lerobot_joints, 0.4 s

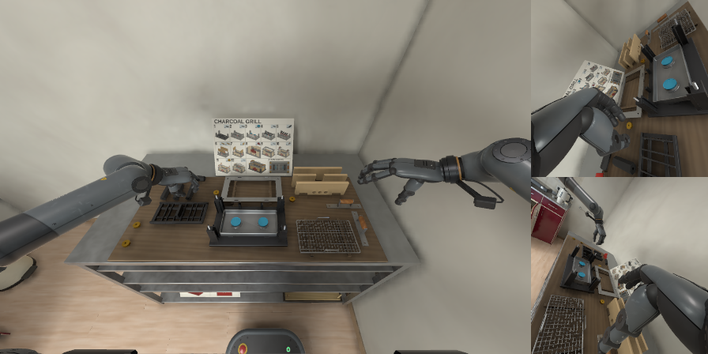R joints -17 80 24 117 124 -60 -49, 468 -334 303, 15 26 -95, 48 82 30, 96, tips 17 -13 122, 29 106 123, 6 107 125, -18 107 121. L joints 16 78 -27 117 79 -42 -22, 557 287 191, 20 5 -98, -59 80 -8, 24, tips 17 -27 123, 25 -67 125, 6 -67 124, -13 -40 67. Torso joints 775. Base. Head 0 45. Camera 131 0 692, 71 0 -71, 0 -100 0
{"right_j1.pos": -17.4, "right_j2.pos": 80.0, "right_j3.pos": 23.5, "right_j4.pos": 116.7, "right_j5.pos": 124.1, "right_j6.pos": -60.3, "right_j7.pos": -49.2, "right_grip.pos": 100, "right_thumb_x.pos": 16.8, "right_thumb_y.pos": -12.7, "right_thumb_z.pos": 121.9, "right_index_x.pos": 29.1, "right_index_y.pos": 106.0, "right_index_z.pos": 123.5, "right_middle_x.pos": 5.6, "right_middle_y.pos": 107.0, "right_middle_z.pos": 124.6, "right_ring_x.pos": -18.0, "right_ring_y.pos": 106.8, "right_ring_z.pos": 121.1, "left_j1.pos": 16.5, "left_j2.pos": 78.0, "left_j3.pos": -27.4, "left_j4.pos": 116.6, "left_j5.pos": 79.1, "left_j6.pos": -42.5, "left_j7.pos": -22.3, "left_grip.pos": 25, "left_thumb_x.pos": 16.8, "left_thumb_y.pos": -26.9, "left_thumb_z.pos": 123.2, "left_index_x.pos": 25.3, "left_index_y.pos": -66.8, "left_index_z.pos": 124.5, "left_middle_x.pos": 5.6, "left_middle_y.pos": -67.2, "left_middle_z.pos": 124.4, "left_ring_x.pos": -13.1, "left_ring_y.pos": -40.1, "left_ring_z.pos": 66.9, "t1.pos": 774.9, "forward.pos": 0.0, "left.pos": 0.0, "turn_left.pos": 0.0, "pan.pos": 0.1, "tilt.pos": 45.1}

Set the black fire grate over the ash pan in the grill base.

{"right_j1.pos": -17.3, "right_j2.pos": 80.1, "right_j3.pos": 23.5, "right_j4.pos": 116.7, "right_j5.pos": 124.1, "right_j6.pos": -60.3, "right_j7.pos": -49.2, "right_grip.pos": 100, "right_thumb_x.pos": 16.8, "right_thumb_y.pos": -12.7, "right_thumb_z.pos": 121.9, "right_index_x.pos": 29.1, "right_index_y.pos": 105.9, "right_index_z.pos": 123.5, "right_middle_x.pos": 5.6, "right_middle_y.pos": 107.0, "right_middle_z.pos": 124.6, "right_ring_x.pos": -18.0, "right_ring_y.pos": 106.8, "right_ring_z.pos": 121.1, "left_j1.pos": 20.2, "left_j2.pos": 75.5, "left_j3.pos": -23.4, "left_j4.pos": 100.3, "left_j5.pos": 103.0, "left_j6.pos": -55.6, "left_j7.pos": -62.1, "left_grip.pos": 25, "left_thumb_x.pos": 16.9, "left_thumb_y.pos": -26.5, "left_thumb_z.pos": 123.2, "left_index_x.pos": 25.3, "left_index_y.pos": -66.9, "left_index_z.pos": 125.0, "left_middle_x.pos": 5.6, "left_middle_y.pos": -66.8, "left_middle_z.pos": 124.3, "left_ring_x.pos": -13.2, "left_ring_y.pos": -40.0, "left_ring_z.pos": 66.6, "t1.pos": 774.9, "forward.pos": 0.1, "left.pos": 0.0, "turn_left.pos": 0.0, "pan.pos": 0.1, "tilt.pos": 45.2}
